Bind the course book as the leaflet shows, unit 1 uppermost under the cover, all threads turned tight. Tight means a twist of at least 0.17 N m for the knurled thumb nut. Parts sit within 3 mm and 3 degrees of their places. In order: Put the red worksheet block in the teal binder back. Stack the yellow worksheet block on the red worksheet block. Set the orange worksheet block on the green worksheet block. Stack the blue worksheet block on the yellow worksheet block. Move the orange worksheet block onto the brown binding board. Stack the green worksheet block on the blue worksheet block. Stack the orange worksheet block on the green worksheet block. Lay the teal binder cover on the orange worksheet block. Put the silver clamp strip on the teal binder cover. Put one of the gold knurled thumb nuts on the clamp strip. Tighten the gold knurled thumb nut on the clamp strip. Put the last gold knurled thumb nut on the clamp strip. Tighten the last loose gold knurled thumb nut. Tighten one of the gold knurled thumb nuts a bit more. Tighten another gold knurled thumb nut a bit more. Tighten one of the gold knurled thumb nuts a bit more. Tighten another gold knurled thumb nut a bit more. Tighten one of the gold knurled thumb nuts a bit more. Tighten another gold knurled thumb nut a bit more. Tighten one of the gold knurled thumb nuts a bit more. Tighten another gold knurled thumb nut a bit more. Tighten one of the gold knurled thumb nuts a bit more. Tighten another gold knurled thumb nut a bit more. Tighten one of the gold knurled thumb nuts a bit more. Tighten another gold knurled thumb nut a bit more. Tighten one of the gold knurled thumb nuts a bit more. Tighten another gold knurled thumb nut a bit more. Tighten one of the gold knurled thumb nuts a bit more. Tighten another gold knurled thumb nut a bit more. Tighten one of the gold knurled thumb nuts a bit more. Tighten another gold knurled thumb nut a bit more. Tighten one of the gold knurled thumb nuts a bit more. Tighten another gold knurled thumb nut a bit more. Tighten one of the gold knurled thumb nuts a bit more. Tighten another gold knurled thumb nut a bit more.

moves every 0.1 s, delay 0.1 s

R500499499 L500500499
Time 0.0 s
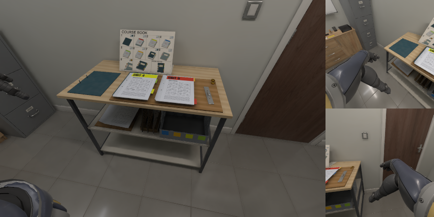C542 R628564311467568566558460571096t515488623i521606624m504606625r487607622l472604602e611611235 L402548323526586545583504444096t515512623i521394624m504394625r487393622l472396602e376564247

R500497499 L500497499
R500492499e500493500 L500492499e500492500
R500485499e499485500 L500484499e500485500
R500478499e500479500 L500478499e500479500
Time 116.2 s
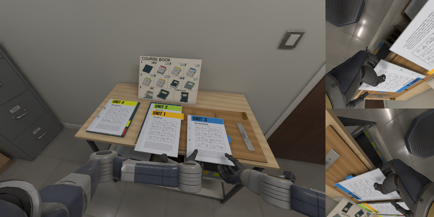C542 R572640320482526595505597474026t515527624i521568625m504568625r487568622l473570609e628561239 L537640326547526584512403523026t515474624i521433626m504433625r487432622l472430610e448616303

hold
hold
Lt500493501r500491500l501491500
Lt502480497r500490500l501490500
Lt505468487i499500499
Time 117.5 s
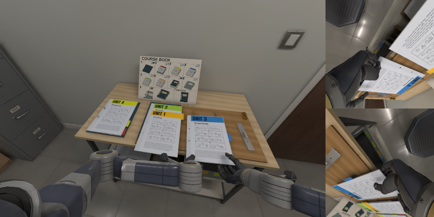C542 R572640320482526595505597474026t515527624i521568625m504568625r487568622l473570609e628561239 L537640326547526584513404523000t524431602i522423626m504425627r487422622l473420610e448616303

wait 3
L499499500
L498498500
hold
L499499500
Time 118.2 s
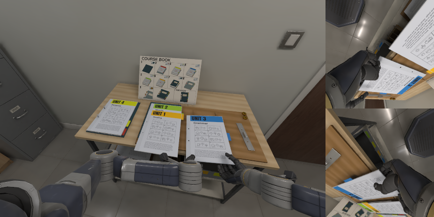C542 R572640320482526595505597474026t515527624i521568625m504568625r487568622l473570609e628561239 L537640326547526584513404523000t524431602i522423626m504425627r487422622l473420610e448616303

hold
hold
Rt502518498r500510500l500509500
Rt504529490
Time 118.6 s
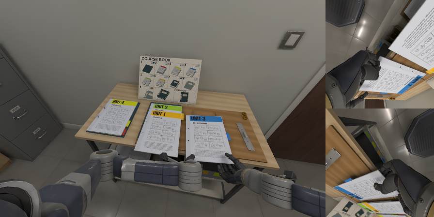C542 R572640320482526595505597474025t515527624i521568625m504568625r487569622l473570609e628561239 L537640326547526584513404523000t524431602i522423626m504425627r487422622l473420610e448616303

Rt506533484l500508500
Rt506531480
Rt506526476m500499500
Rt506524474i500496499m500495499l500501500
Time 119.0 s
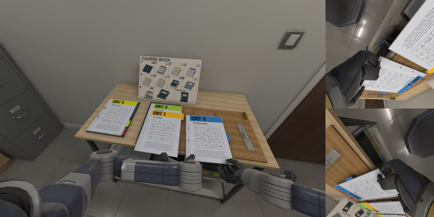C542 R572640320482526595505597474000t521560612i521571626m504572626r487578622l473580609e628561239 L537640326547527584513404523000t523431602i522423626m504424628r487421622l473420610e448616303

Rt505522473i500490498m500488498
Rt505520472i499486498 Lr500502499
Rt504518476m500486497r501499499 Lr501503499
Ri499484497r501498499 Lr501505498
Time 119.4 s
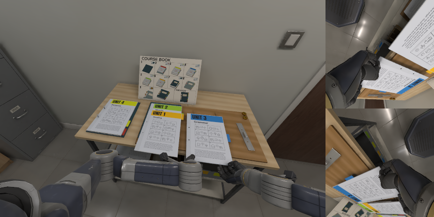C542 R572640320482526595505596474000t522568604i521576626m504576628r487579622l473580609e628561239 L537640326547526584513404523000t523431602i522423626m504424628r487420622l473420610e448616303

Lr501506499
Lr500507499
R499498499 L499498499r500508499
R499493499 L499493499
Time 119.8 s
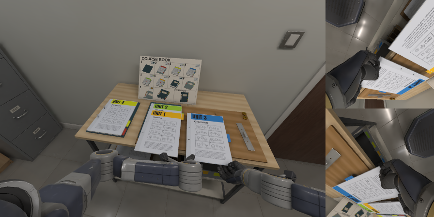C542 R572640320482527595505596474000t522569603i521576626m503576628r488579621l473580609e628561240 L537640326547526584513404523000t523431602i522423626m504424628r488421621l473420610e448616303

R499486499 L499486499
R499478499500501501500 L499478500500501499500
R499473498 L499472500
R499475498501501500500 L499475500501501499500
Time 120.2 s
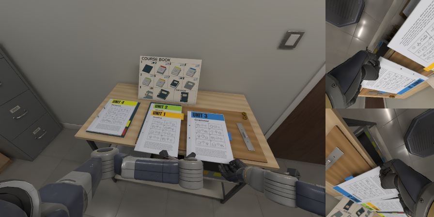C542 R572633320483527595505596473000t522569603i521576626m503576628r488579621l473580609e627550240 L537633326548527584513404523000t523431602i522423626m504424628r487421621l473420610e450613306

R499482499e498489493 L499482500
R499491499e500500493 L499491500
Re501502496 L499497499500500499500
hold
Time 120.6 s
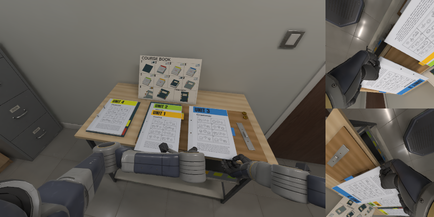C542 R572626320484527595505596473000t522569602i521576626m503576628r488579621l473580609e626546239 L537626326549526583514404523000t523431602i522423626m504424628r487421621l473420610e451611308

R499499500
R499499500501500501500 L499499500
Re503512493
Re505519489 L499499499
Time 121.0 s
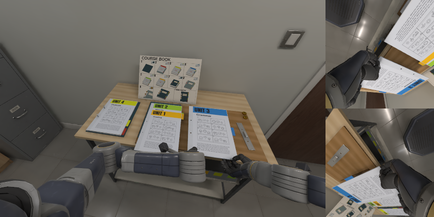C542 R572626320484527595505596474000t522569602i521576626m503576628r488580621l473580609e626546238 L537626326548527583514404523000t523431602i522423626m504424628r487421621l473420610e451611308

Re504519490 L499499499500500498500
hold
R499499499
hold
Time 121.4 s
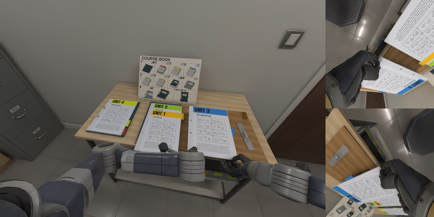C542 R572626320484527595504596474000t522569602i521576626m503576628r488580621l473580609e627552235 L537626327549526583513404523000t523431602i522423626m504424628r487421621l473420610e451611308

hold
B500503500
B500511500
B500522500
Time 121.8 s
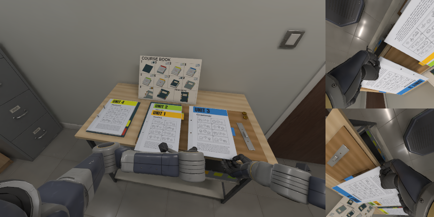C542 R571626320484527595504596474000t522569602i521576626m503576628r488580621l473580609e626552235 L536626327549527583513404523000t523431602i522423626m504424628r487421621l473420610e449611308

B500534500
B500545500
B500554500
L498499499 B500560501
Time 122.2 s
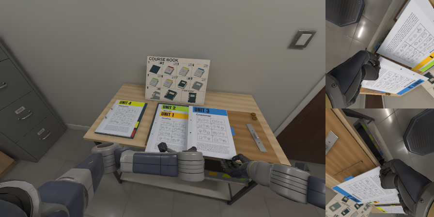C542 R571626320484527595504596474000t522569602i521576626m503576628r488580621l473580609e630552235 L536626327549526583513404523000t523431602i522423626m504424628r487421621l473420610e452611307

B500563501
B500563500
B500561500
B500557500
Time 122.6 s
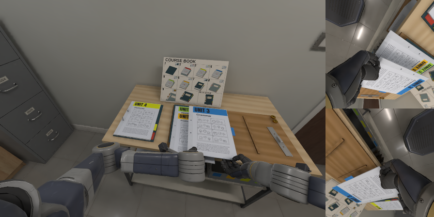C542 R572626320484527595504596474000t522569602i521576626m503576628r488580621l473580609e628552235 L537626326549526583513404523000t523431602i522423626m504424628r487421621l473420610e451611308

B500550500
B500541500
B500530500
B500518500
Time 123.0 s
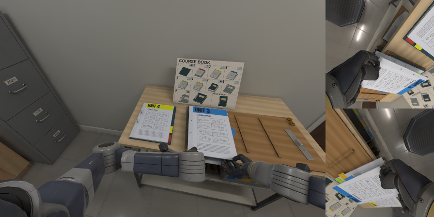C542 R572626320484527595505596474000t522569602i521576626m503576628r488580621l473580609e629552235 L538626326549526583513404523000t523431602i522423626m504424628r487421621l473420610e452611307

hold
hold
hold
hold
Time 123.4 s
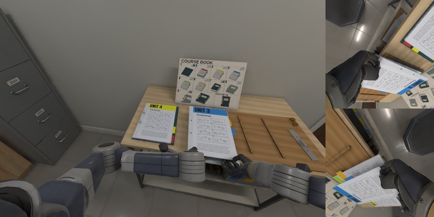C542 R572626320484527595504596474000t522569602i521576626m503576628r488580621l473580609e627552235 L537626326549527583513404523000t523431602i522423626m504424628r487421621l473420610e450611308

hold
R488499504 L488499504
R478499508500500500500 L478499508499500499500
R467500514499500501500 L467499514
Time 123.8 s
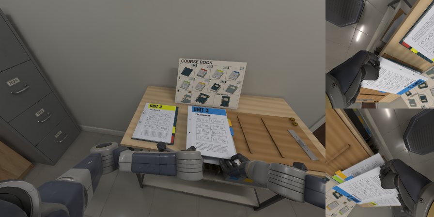C542 R567626322484527595505596473000t522569602i521576626m503576628r488580621l473580609e627554241 L533626328549527583513404524000t523431602i522423626m504424628r487421621l473420610e446611307

R458500519499500501500 L458500519498500499500
R453500520499501501500 L453499521498500499500
R452500520499501500500 L452499520498500499500r500502500
R452499520499500500500 L452499520r500503500
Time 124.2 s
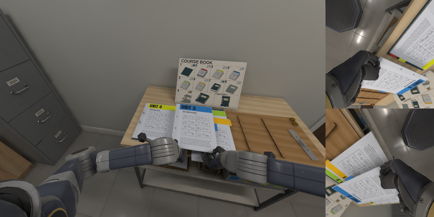C542 R551627329484529594504596471000t522569602i521576626m503576628r488579621l473580609e623560259 L516626336549529582513404526000t523431602i522423626m504424628r487420622l473420610e431612303

R453499520498500501500 L453499520499500499500r500504500
R453499520 L453499520498500500500r500506500e462497474
R453500520499500501500 L453499521498500500500r500508499e467495474
R453500520499500501500 L453499521498500500500r501509498e470494475
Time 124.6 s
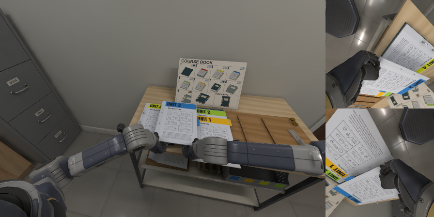C542 R528627340484533593503595468000t522569602i521577626m503576628r488579621l473580609e603566286 L493626346549532581514405529000t523431602i522423626m504424628r487420622l473420610e409611290

R454500519499500501500 L454499520e474493476
R457501518499500501500 L457500519499500499500e479494477
R462503517499500501500 L462502517499500499500r500502500
R472507513 L472506513r499503499
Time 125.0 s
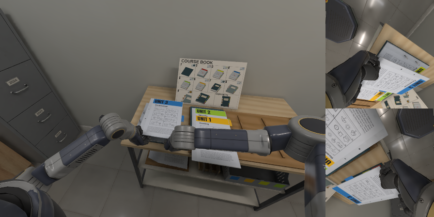C542 R511628348484535592503594465000t522569602i521577626m503576628r488579621l473580609e590568295 L477627354549534580514406531000t523431602i522423626m504423628r488420622l473420610e401608282

R482510509 L481509509r499505499e491494491
R490509505 L489509506500499499500r499508498e491491496
R494506503 L494506503r500509498e494492499
R498503501 L497502500r501511498e498497499
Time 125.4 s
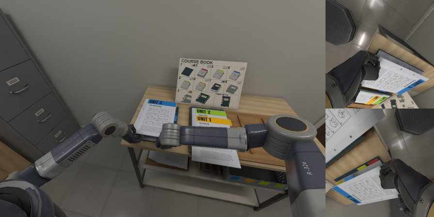C542 R503632352484535592503594465000t522569602i521577626m503576628r488579621l473580609e579571300 L469631359549535580514406532000t523431602i522423626m504423628r487420621l473420610e395605277

L499500499
hold
hold
R502499499500501500500 L502499499500500499500
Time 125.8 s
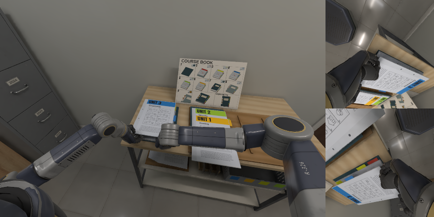C542 R503632352484535592503594465000t522569602i521576626m503576628r488579621l473580609e579572300 L468631359549535580514406532000t523431602i522423626m504423628r487420621l473420610e395605277

R503498499500501499500 L503499499499500498500
R503498499500500499500 L503499499
R503498499 L503499499500500498500
hold
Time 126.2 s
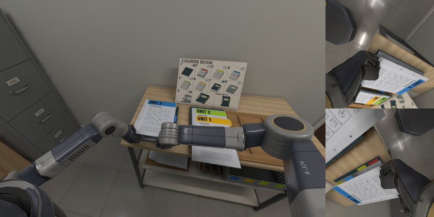C542 R504632352485537592504593464000t522569602i521577626m503576628r488579621l473580609e579571300 L469632359549535580513407533000t523431602i522423626m504423628r487420621l473420610e395605277

hold
hold
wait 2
R502500498 L502498498
R503500498 L503498498
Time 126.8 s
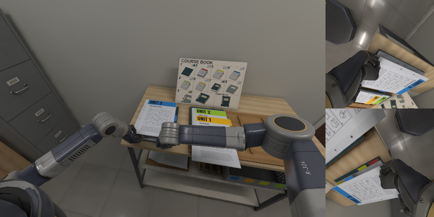C542 R504632352485536592504593464000t522569602i521577626m503576628r488579621l473580609e580571300 L469632359549535580513406533000t523431602i522423626m504423628r487420621l473420610e395605277

hold
L501499499500500498500
hold
hold
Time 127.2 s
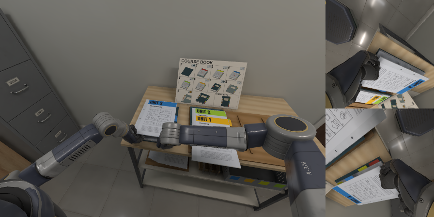C542 R505632352485536592504593464000t522569602i521577626m503576628r488579621l473580609e580571300 L470632359550535579513406533000t523431602i522423626m504423628r487420621l473420610e395605277

R500499498 Lr500502500
R498499498501501499500 L499499498r501504500
L498499499r501506500
Lr501508500
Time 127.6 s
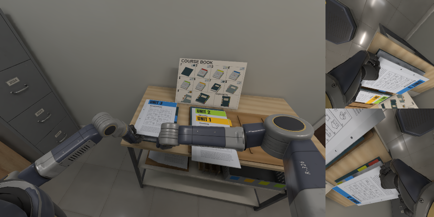C542 R504632352486536592505593464000t522569602i521577626m503576628r488579621l473580609e578571300 L469632359550535579512406533000t523431602i522423626m504423628r488419622l473420610e395605277

R501499500500500501500 Lr501510499
R501499499 Lr501512498
hold
R501499499500500500500 L501499498500500499500
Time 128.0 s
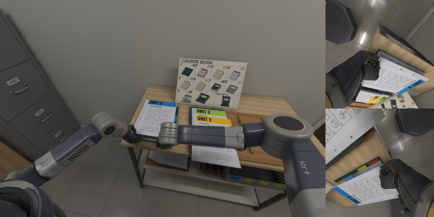C542 R504632352486537592505593463000t522569602i521577626m503576628r488579621l473580609e579571300 L469632359550535579512406533000t523431602i522423626m504423628r488420622l473420610e395605277

R501500500499500500500 L501500498499500499500
R501501500498500501500 L501501499497499499500
R501502500497500501500 L501502500497499499500
R501503500497500501500 L501503500497500499500
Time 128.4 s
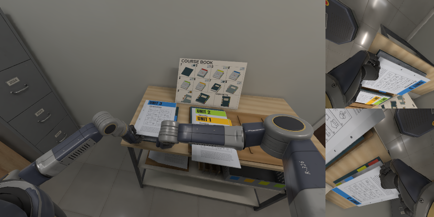C542 R504633352486540591505592461000t522569602i521576626m503576628r488579621l473580609e579571300 L469633359550537578512408536000t523431602i522423626m504423628r488420622l473420610e395605278

R501504500497500501500 L501503500496500500500
R501504499497500502500 L501502500496500500500
R501503499497500501500 L501502499497500499500
R501502499 L501501499498500499500r499502499
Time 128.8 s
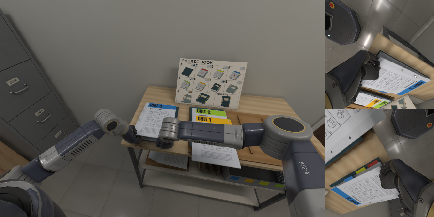C542 R504635352485544588504590456000t522569602i521576626m503575628r488579621l473580609e579572300 L469635359550542576513410541000t523431602i522423626m504424628r488420622l473420610e396603280

L500500499r499503499
Lr499505498
Lr499508498
Rt504515480i500485498r500499500 Lt503485480i500514498m500515496r500508499
R501499499500500500500t502508491i500493499m500494499 L501499498500500501500t501492491i500507499m500508498r500504499
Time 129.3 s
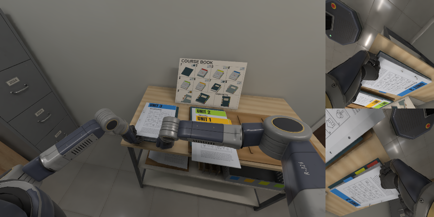C542 R504635353485545588504589455000t522569602i521576626m503575628r488579621l473580609e579572300 L469635359550543575513410542000t522431602i522423626m504423628r487419621l473420610e396603281

Rt500499500i500500501m500500501r500501500 Lt500501500i500499500m501500500r501500500
Ri500501500m500502500r500502500l500502500 Li500498500m500498500r500498500l500498500
Rt500497501i500502500m500503499r500503500l500504500 Lt500502501i500497500m500497500r500496500l500496500
Rt500497501i500503499m500504499r500504500l500504500 Lt500503501i500497500m500496500r500495500l500495500
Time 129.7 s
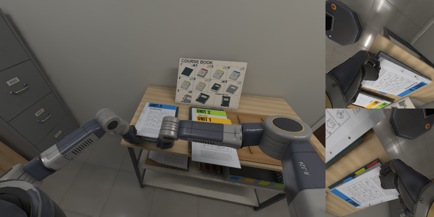C542 R504635353485546588504589454000t522568602i521579626m503577628r488580621l472581609e579572300 L469635359549543575514410542000t522432602i522421626m505422628r487418622l473419610e396603281

Rt497478513i500507499m500506499r500508500l500508500 Lt497523513i500493500m500494499r500491500l500493500
Rt495467517i500508499m501503498l501504500 Lt495536518i499492499m500497498r500494500l500494499
Rt495465516m501499498r500503500l500501500 Lt495537517m500500498r500499500l500498500
Rt496472510i500499500m501497499r500498500l499500500 Lt496526509i499499499m499502498r500504500l500502500
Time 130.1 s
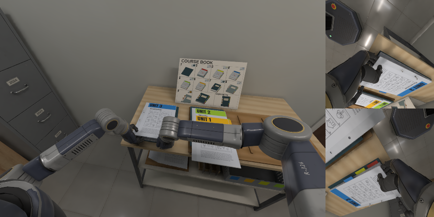C542 R504635353485546588504589454026t519543617i521586625m504581626r488588621l473588609e579572300 L469635359549543575514410542028t519459618i522414626m504418626r487410622l473411609e396603281

Rt497481505i500496500r500495500l499499500 Lt497517504i500502500m499503499r500506500l499501500
Rt498488502i500496500m500497499r500494500l500496500 Lt498510502i500502500m500503499r500506500l499502500
Ri500495500m500497499r500493500 Lt499506501m500503499r500506500l500504500
R500499498i500495500l500497500 L500499498t500503500i500503500r500506500l500504500
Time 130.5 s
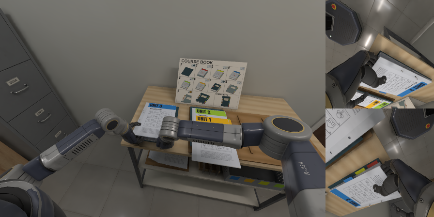C542 R504635353485546588504589454047t515520624i521583625m504579625r488584621l472586609e579572300 L469635359549543575514411542048t515480624i521415625m504420625r487416622l472413609e396603281

R500500497t500498500i500495500m500498500l500496500 L500499497t500502500i500505500l500503500
R500502494 L500500494i500506500m500501500l500503500
R500504491i500499500m500500501r500499500 L500501490m500499501r501502500
R499504489m500501500e500500500 L499501488
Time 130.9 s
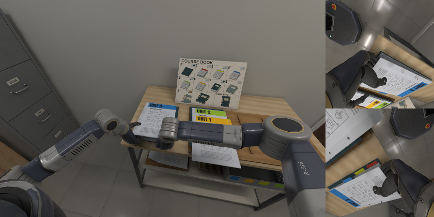C542 R504636352485546588504589454046t515517624i521578625m504577625r488579621l472581609e579573300 L469635358549543575514410542047t515483624i521420625m504422624r487420622l472418609e396603280

R499504489t500500501m500501500e500500500 L498500488
R499503490e500501500 L499501490
R499502491 L500502491m500502500
R499502489 L499502490i500502500
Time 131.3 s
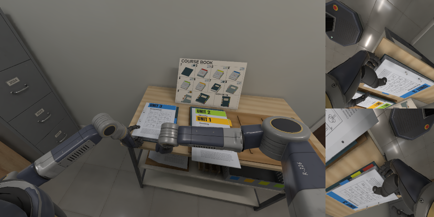C542 R503638347485546588504589455046t515516625i521577625m504577625r488578621l472580609e579573300 L468636353549543575514410542048t515484624i521421625m504420625r488422622l472419609e395605276

R499503486 L498503486
R498502479 L497502479
R496501471 L496500471
R494500467 L495499467e490496474
